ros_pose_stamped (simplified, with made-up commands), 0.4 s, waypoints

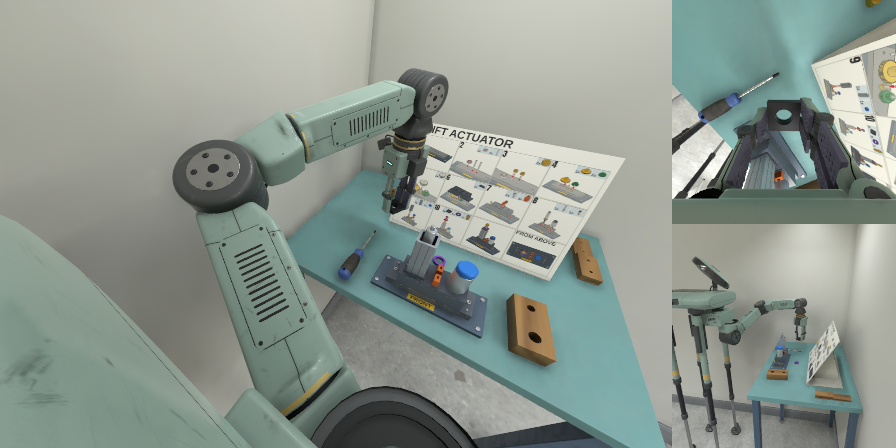R 688 164 136, 1 1 -100, 88 -47 0, 39. Base. Camera 226 45 483, 62 40 -68, 54 -84 0
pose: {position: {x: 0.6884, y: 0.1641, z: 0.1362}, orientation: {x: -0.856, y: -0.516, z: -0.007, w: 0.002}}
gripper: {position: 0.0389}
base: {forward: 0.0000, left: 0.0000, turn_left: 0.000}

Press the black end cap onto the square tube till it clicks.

pose: {position: {x: 0.5951, y: 0.0683, z: 0.2340}, orientation: {x: -0.724, y: -0.690, z: -0.001, w: 0.001}}
gripper: {position: 0.0298}
base: {forward: -0.0002, left: -0.0002, turn_left: 0.000}
